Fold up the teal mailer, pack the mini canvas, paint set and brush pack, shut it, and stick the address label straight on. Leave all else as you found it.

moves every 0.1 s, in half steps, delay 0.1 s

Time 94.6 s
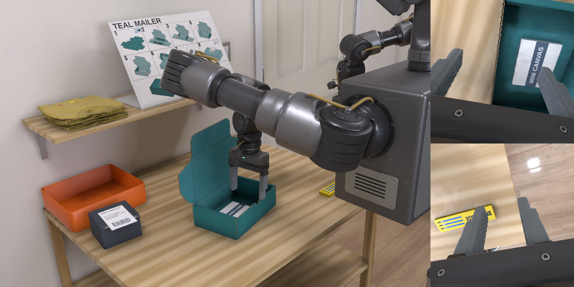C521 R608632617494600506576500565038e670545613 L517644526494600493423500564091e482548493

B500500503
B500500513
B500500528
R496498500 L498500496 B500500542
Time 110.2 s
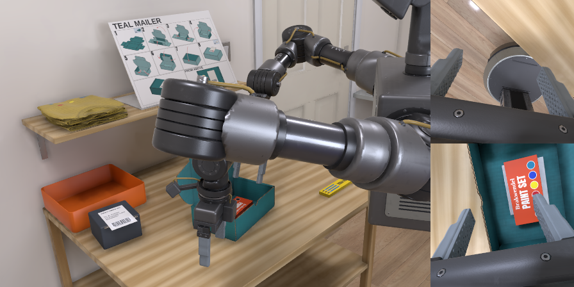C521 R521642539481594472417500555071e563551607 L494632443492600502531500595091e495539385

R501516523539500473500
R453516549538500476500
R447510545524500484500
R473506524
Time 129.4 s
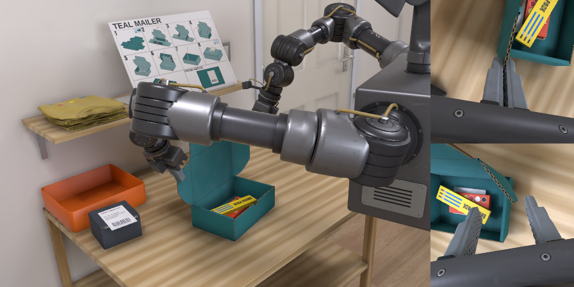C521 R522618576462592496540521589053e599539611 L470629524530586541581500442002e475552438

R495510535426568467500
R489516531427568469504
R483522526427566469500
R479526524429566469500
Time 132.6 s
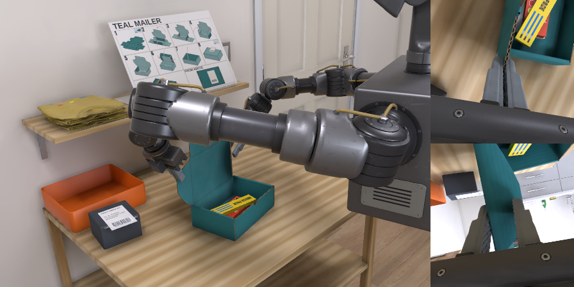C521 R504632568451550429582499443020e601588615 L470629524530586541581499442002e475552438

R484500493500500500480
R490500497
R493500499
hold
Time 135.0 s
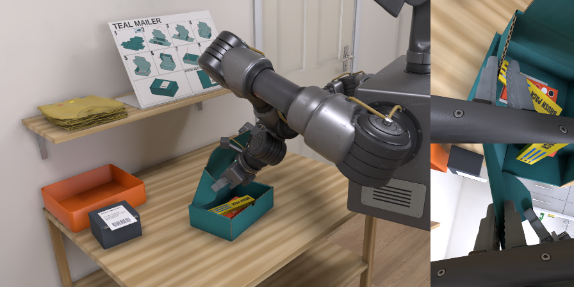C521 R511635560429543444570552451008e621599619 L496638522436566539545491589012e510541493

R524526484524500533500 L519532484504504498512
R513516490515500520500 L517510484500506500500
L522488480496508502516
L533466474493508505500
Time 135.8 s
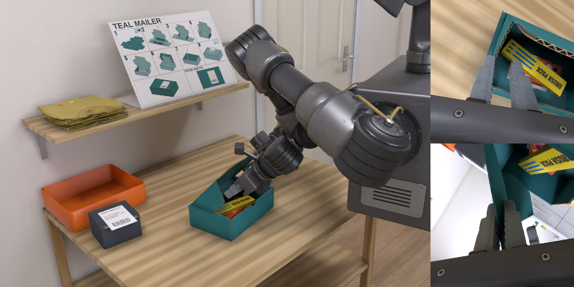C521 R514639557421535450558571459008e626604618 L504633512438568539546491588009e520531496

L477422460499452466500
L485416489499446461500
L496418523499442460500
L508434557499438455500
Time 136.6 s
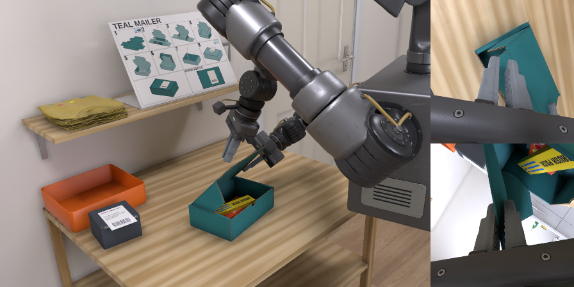C521 R514639557421536450558571460008e626604618 L504612520466594500469488594018e509513473

hold
L501500502
hold
hold
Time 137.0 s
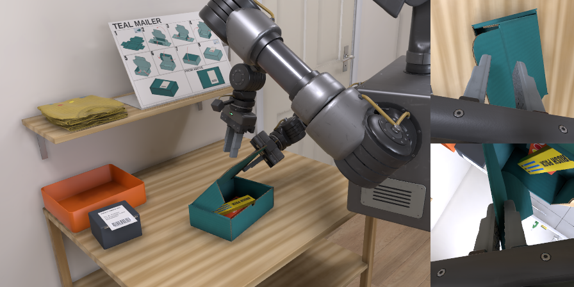C521 R514639557421536449558571460008e626604618 L505612524474596496456491590028e509514474

hold
hold
hold
L498502501
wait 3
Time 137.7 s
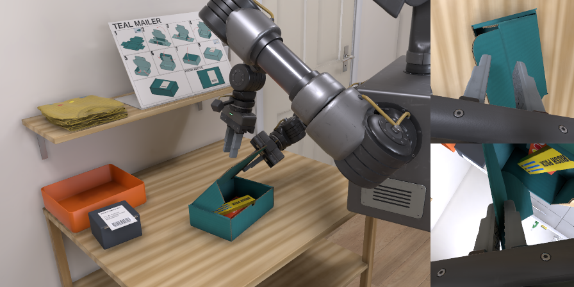C521 R514639557421536449558571460008e626604618 L505612524474596497457491590028e509515474

L510510530499472481526
L523518562500444463540
L531528587499426451540
L530530583499428451540
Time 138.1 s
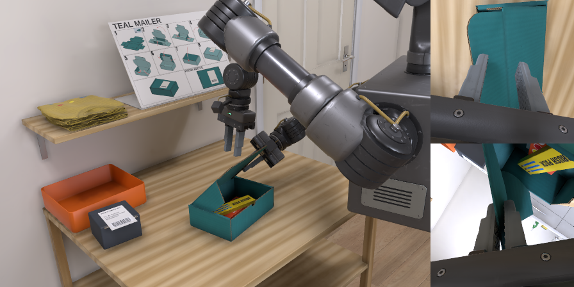C521 R514639557421536450558571459008e626604618 L509615534494599492433502574049e507523480

L520522554499450466530
L508510525500476483500
L502500504
hold
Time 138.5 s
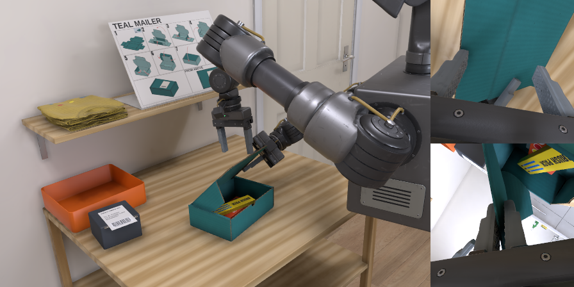C521 R514639557421536449558571460008e626604618 L511618541511599491419514557079e506531485

hold
R500504500501500502500 L498520494503506501500
R502506499502500504500 L499540487502510499500
R503508497505500507500 L509554479500508500500
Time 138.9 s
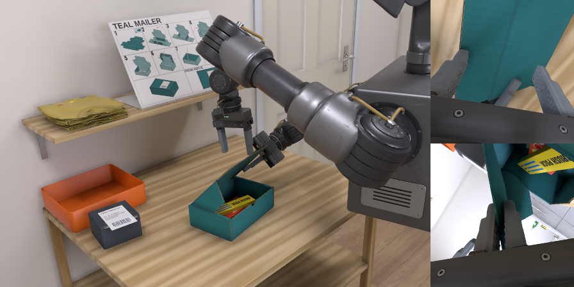C521 R515639557421535449557572460008e626605618 L512621539511599492421514559079e504532484

R505510496508500510500 L517556478500504500495
R505510496510502513500 L524562479e481528497
R507510497511502515500 L522568480502500504488
R507506495507500512500 L514564486512500519500
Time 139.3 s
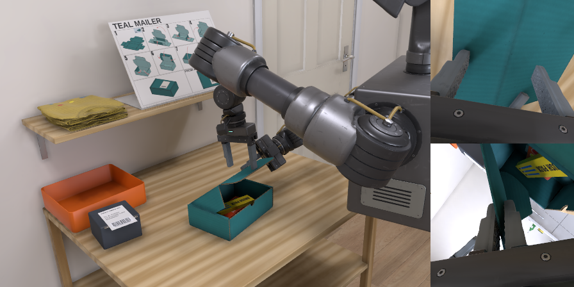C521 R515641557418533452552578465008e628607617 L515630536512599491422514560069e501537483

R506504493505498511500 L504554494526500537491
R503500497501498508500 L496540502537500550500
R504500494502498506500 L491530506542500554491
R505498496500498504500 L490526508542500556500
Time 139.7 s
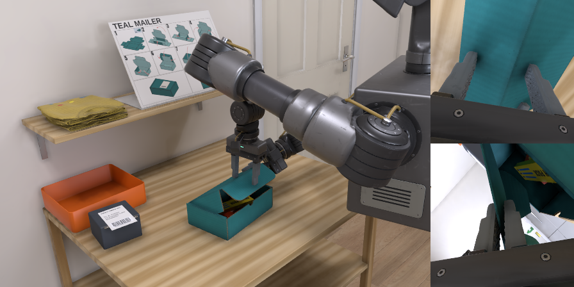C521 R516643556417530454547583469008e630610616 L515639535485598511422481560053e499539482

R503498497500500506500 L490526506540500555491e544506549
R503500497501500508500 L490524506537500548500e554514558
R503500497502500510500 L493522503532500541497
R504506494505500513500 L496522502523500530500
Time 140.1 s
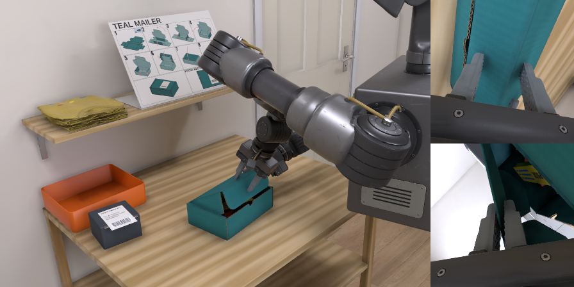C521 R517644556415528455543585472008e631611615 L514642536456583534434444550044e508540492

R506510493509498518500 L501526497514502518497
R508512493512498519500 L503524497504500505500
R506512493511498517500 L505522496497500497500
R504506494 L503514497492500490500
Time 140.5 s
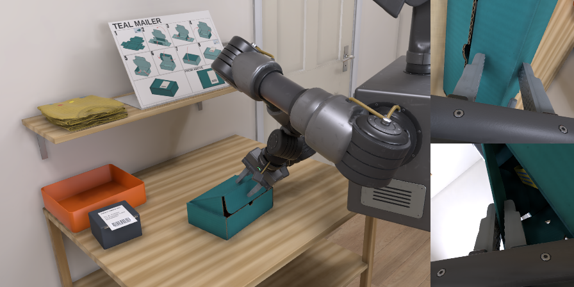C521 R518646555413522457534592478008e633616613 L515646536450578538438437548042e513545497

R502502495502498506521 L501510497490500487500
R505500496 L502506499490500487500
R510502503499498503517 L502506499494500490503
R529498514e527484508 L502502499494500491500
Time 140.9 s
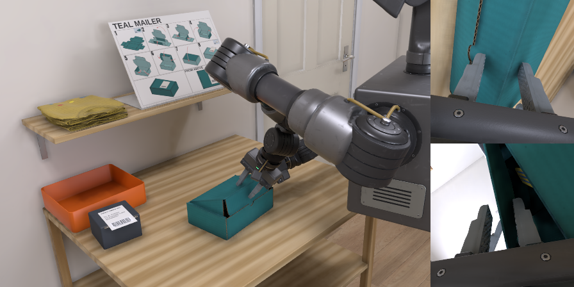C521 R518647554412521456532593480030e633616613 L515646536455583534435444551041e509544494

R549492525500500500500 L502502499494500491500
R567484533
R575482536 L502502499497500497500
R579470541
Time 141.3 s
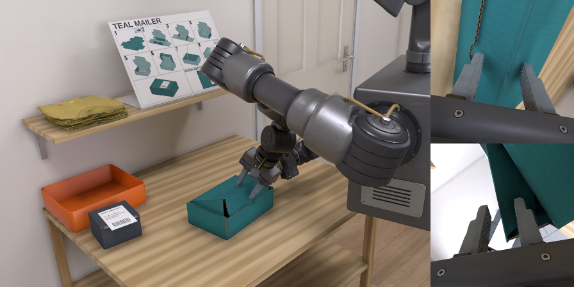C521 R528645559412520456532593480030e641612615 L516647535458585532433447552044e507544492

R576464538
R552472526 L500502500499500498500
R523488510 L502504499498500496497
L503512497490500487500
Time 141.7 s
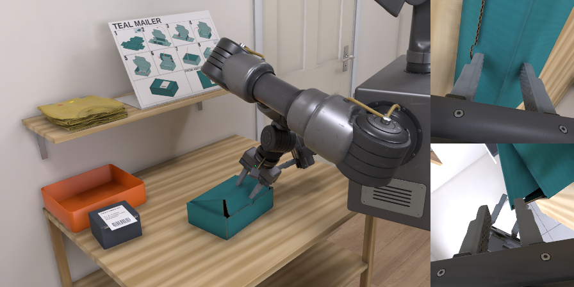C521 R540639565412520456532593480030e656603618 L516647535459586531432448552045e507544492

L506522493481500475500
L508528493472500462500
L510526492467500455496
L510524494468500455500e468524474
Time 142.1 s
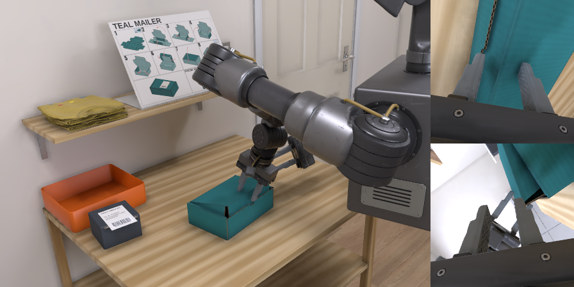C521 R540640565412520456532593480030e656603618 L517651534477596517424471559038e500547487

L507524495470500458494e479528487
L504522498479500470500e490524496
L500520500485500480500
L498516501494500490500
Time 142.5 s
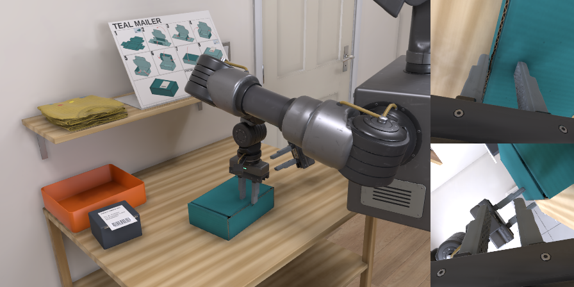C521 R540640565412520456532593480030e656603618 L518655534498600502421498561032e498552485

L498512501
L498508501
L498504501
L498484501
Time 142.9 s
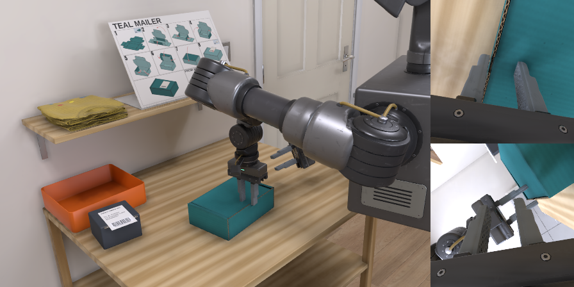C521 R540639565412520456532593480030e656603618 L518656534500600501421500561032e497553485

L498460501
L498438501500500500497
L500436500500500500497
L502456499
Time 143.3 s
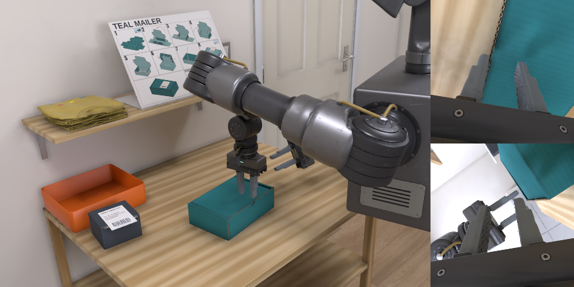C521 R540640565412520456532593480030e656603618 L518648534500600500421500561032e497548484

L502480499
L499498498498500501500
L497500499
hold
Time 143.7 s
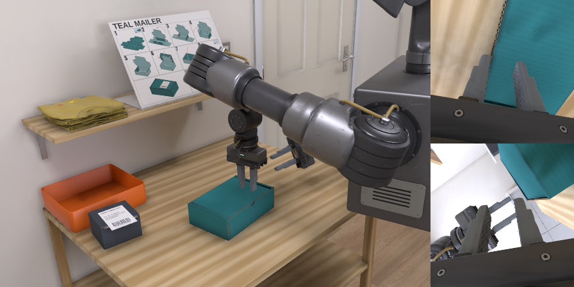C521 R540640565412520456532593480030e656603618 L518644534500600500421500561029e498545483

hold
hold
hold
R500482506505484476500 L461482484
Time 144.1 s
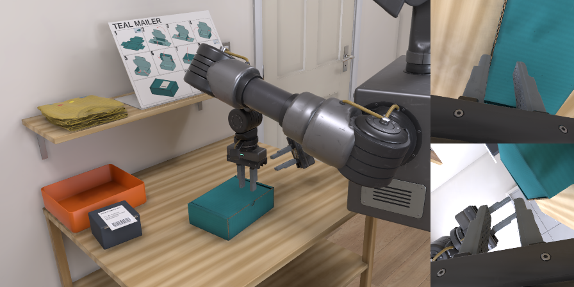C521 R540640565412520456532593480030e656603618 L518644534500600500421500561029e498545483

R504466516513468453500 L420466463503502503503e465468441
R511462537528456437500 L382470444515506515500e451458412
R519478553539452430500 L370488436525514529504e445468397
R533486575550452432500 L365500434530516537500
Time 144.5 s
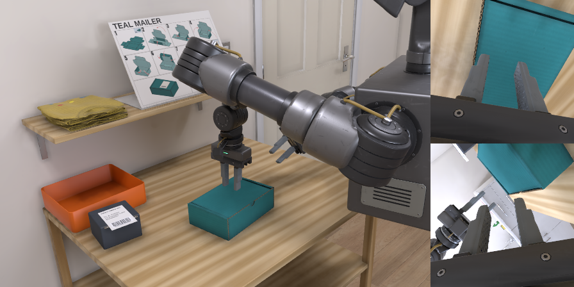C521 R542635570437553443563578504030e647587624 L499640525491599508424488564033e490539469

R545488594559450437500e382386512 L365502439532516537500
R560490605567450447500e395384502 L367506440531516533500e435532362
R568492608572450455500e410374491 L367506440530514531503e440550352
R572494602577452466500e442372485 L367508440531514528500e448568340
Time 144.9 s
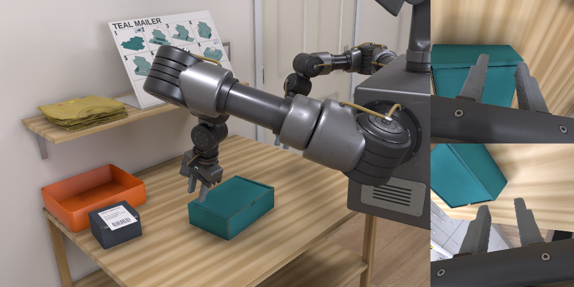C521 R552633589478589459576542550030e629566625 L474641514472592529436460566036e478543445

R574492597577452477500e466370479 L366504442534516529500e461580324
R578494591571456488500e501388480 L366506442537518532500
R576496579557464496500e527422487 L368508446540518535500
R552496552536478498500 L370516462536514531500
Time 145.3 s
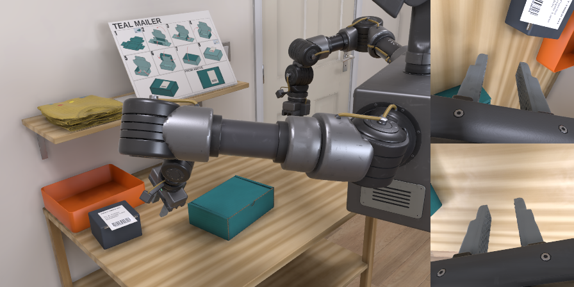C521 R564632604492600494561509578030e626549622 L452642505462579549451438561036e473554420

L382524481529510523500
L421522498
L463512504509504505500
R501500502
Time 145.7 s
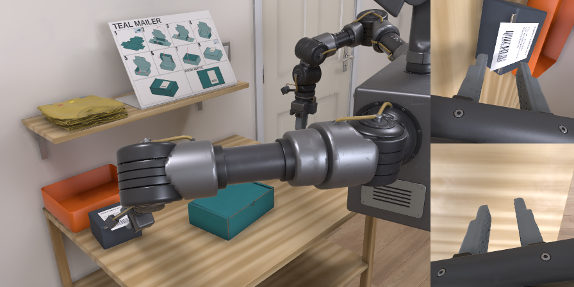C521 R568632609493600505556500583030e629544621 L433646501456565562463424553036e474568404

hold
hold
hold
hold
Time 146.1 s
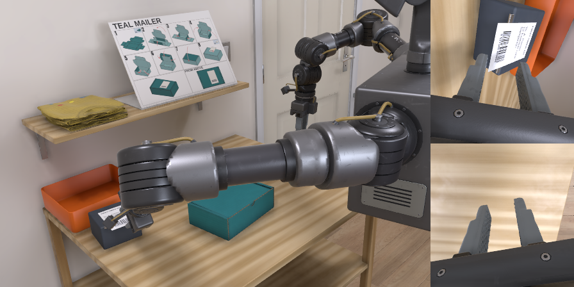C521 R569632609493600505556500583030e629544621 L433645501456564563464423553036e474568403

R498502501 L500502504
hold
R500500500
hold
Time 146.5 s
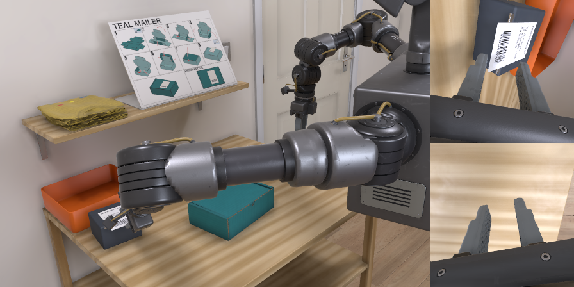C521 R569632609493600505556500583030e629544621 L433646502456564563464423553036e474568404

hold
L494516507
L489532515
L484542524
L479536528
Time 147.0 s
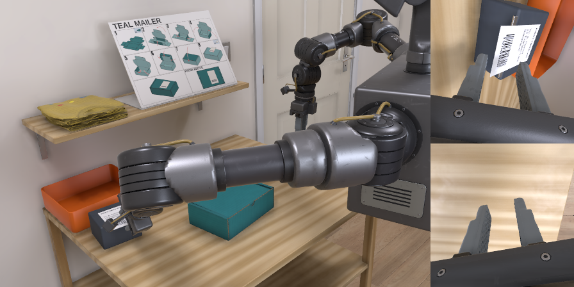C521 R569632609493600505556500583030e629544621 L432649504456564563464423553036e473570406

L479526528
L480514525
L485506521
L488500518500500500492
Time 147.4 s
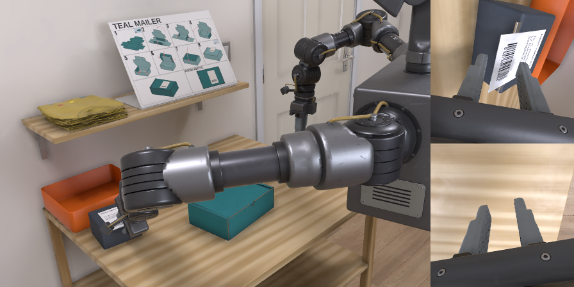C521 R568632609493600505556500583030e629544621 L428654509456564563464423553036e472574413

L493496509
L501494502500500500480
L502490495
L499490498501500502483
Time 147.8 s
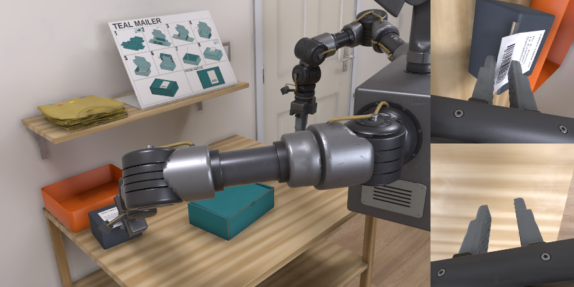C521 R569632608493600505556500583030e628544621 L427653510456564563464423552016e472574414

L504498494e499490498
L504498494
L508512488
hold
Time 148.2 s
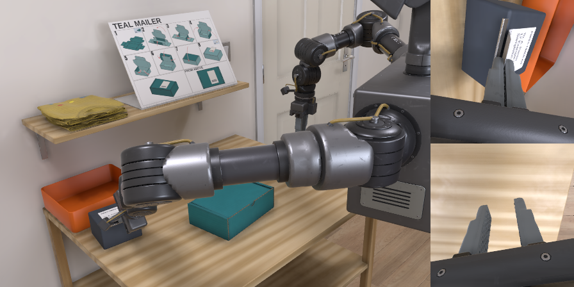C521 R569632609493600505556500583030e629545621 L427651510455562564465422551000e472573413

hold
hold
hold
R478474477493524494497e461472488 L509500490
R451448453486550486500e423442471 L508488488
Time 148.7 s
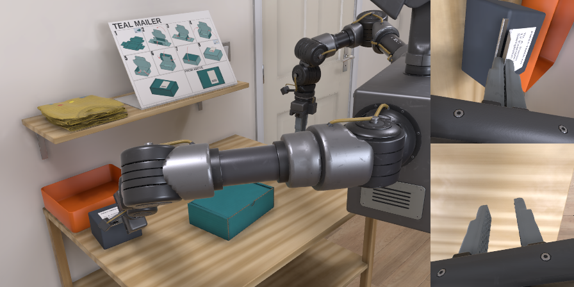C521 R569632609493600505557500582030e627544621 L427651510455562564465421551000e472573413

R419432429476574479489e392436458 L507472491
R406438417469586478483e391458454 L497458497
R391442413465590484500e401468452 L497454503
R386448417465586488491 L501450502
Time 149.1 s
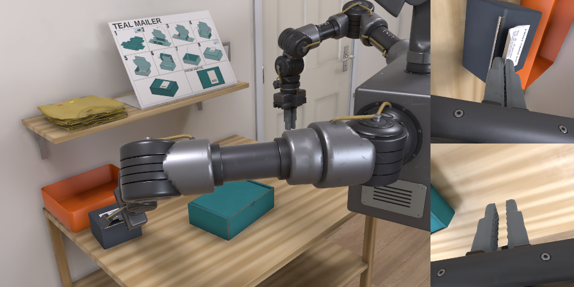C521 R556622598503600492585501553009e612535615 L428647508456563563464423552000e472569412

R386446421465582495500 L513446488499500498500
R386446421465582499500 L524444469
R387446425465586505500 L539456443
R390450432463592511500 L551464429
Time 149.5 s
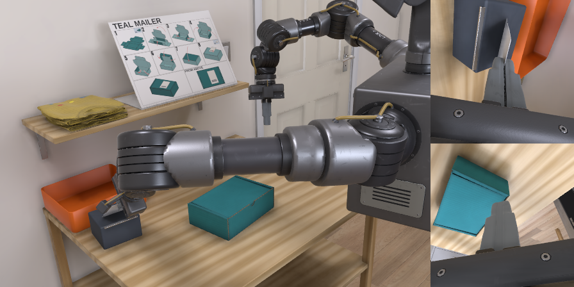C521 R532611581495594467600503493000e597537609 L430636505456564563463423553000e474562404

R407458447464596517500e527558534 L549442450497498499500
R427468463465590521500e544556540 L541408490497496499500
R459480484477562518500e541538531 L551392529497492497500
R484490498e522522517 L572400549494488496500
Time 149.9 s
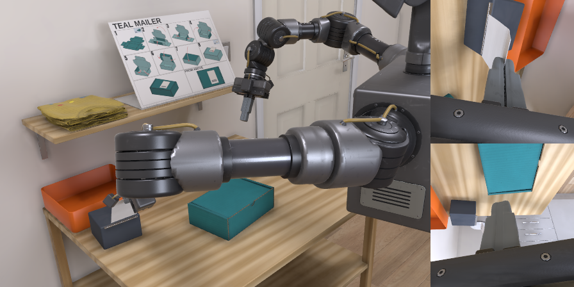C521 R515603571464584459579504438000e602546615 L439623498455565562462424552000e477553397

L586410558493486494500
L592416557493486494500e513396601
R502502499500500500500 L597426562494488496500e521398615
R502500499 L601434567494490496500e532398621
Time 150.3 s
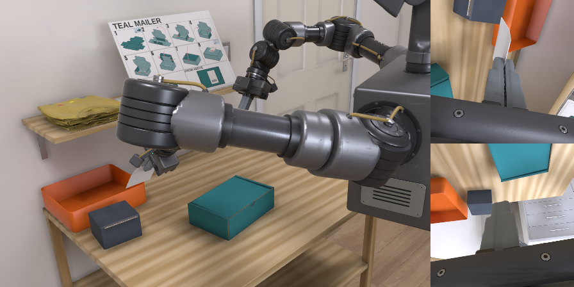C521 R514603571459582460574504433000e603547615 L455607508453568556455427552000e479535413

L604444576495490498500e541406632
L606452580495490498500e552414639
L608462584497492497500e564424640
L608466585497492497500
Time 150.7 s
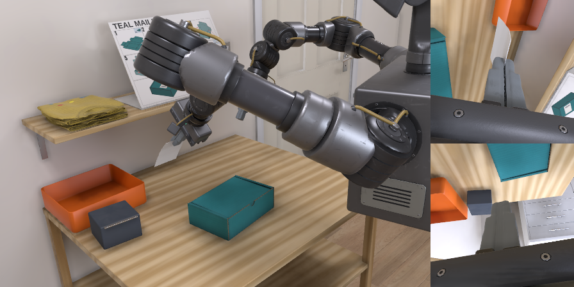C521 R514603571459582460574504433000e603547615 L474596521450570551451429551000e488519438

L608470585497494497500
L607474582497494497500
L596480577497494497500e584468606
R500500500 L588484572497492497500
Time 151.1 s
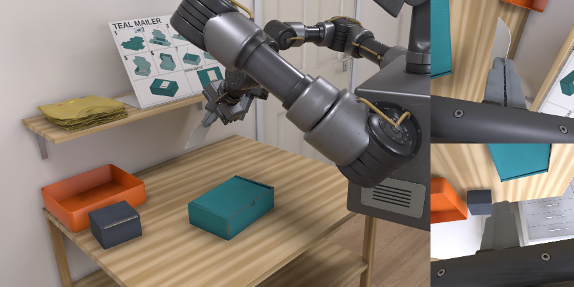C521 R514603571459582460574504433000e603547615 L492591535450572548448431550000e499512456

L575488562497492497500
L561492549498494496500
L536494531499496498500
L513498512
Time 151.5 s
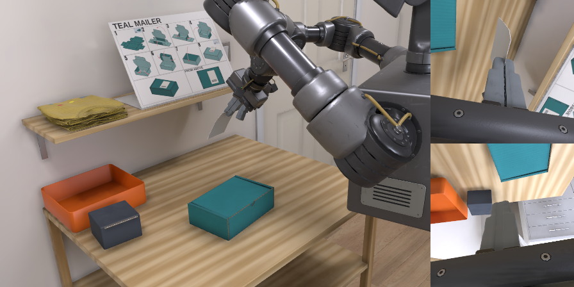C521 R514603571459582460574504433000e603547615 L508589548449574543444433549000e514509474

hold
hold
hold
hold
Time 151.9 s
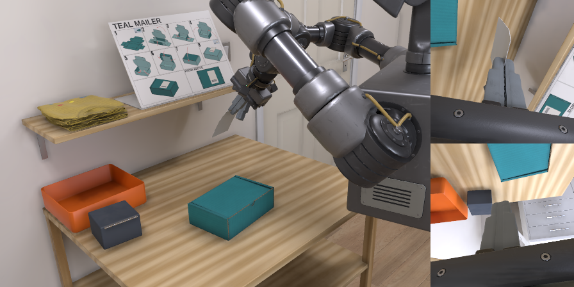C521 R514603571459582460574504433000e603547615 L508589549449574543444433548000e515509474

L502500499
R502500499 L501498497
R502500499 L501498497
hold
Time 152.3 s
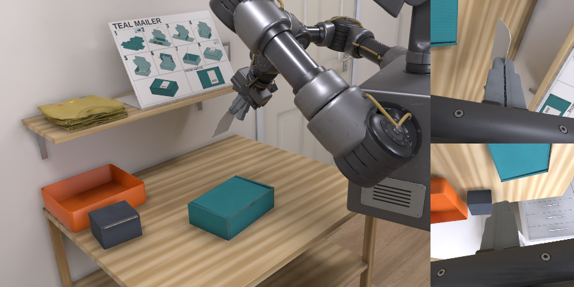C521 R514603571459582460574504433000e603547615 L509589549449574543444433548000e515509474

hold
hold
R500504500 L500502500
R500512500e503512501 L500512500e502510499
R500526500e503524501 L500526500e502524499
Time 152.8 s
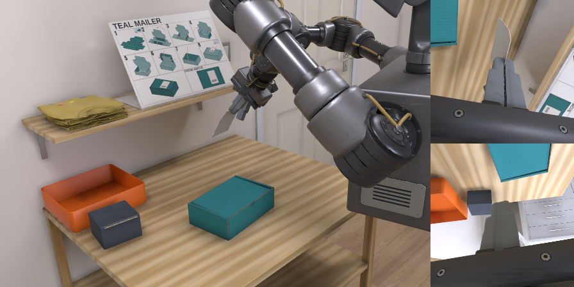C521 R514603571459582460574504433000e603547615 L509589549449574543444433548000e515509474

R500540500e502540499 L500540500e502538499
R500550500e501550502 L500550500e498548501
R500558500e501556502 L500558500e497554503
R500558500e501554502 L499558498e497554503
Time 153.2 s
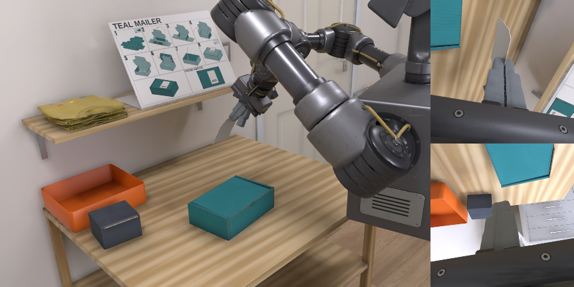C521 R514611571459582460574504433000e603557616 L509597549449574543444433548000e515518475

R500552500e501550502 L499552498e499550503
R500544500e500546500 L500544500e500546500
R499542498e500546500 L500544500e502544499
R499544498e500546500 L500546500e502546499
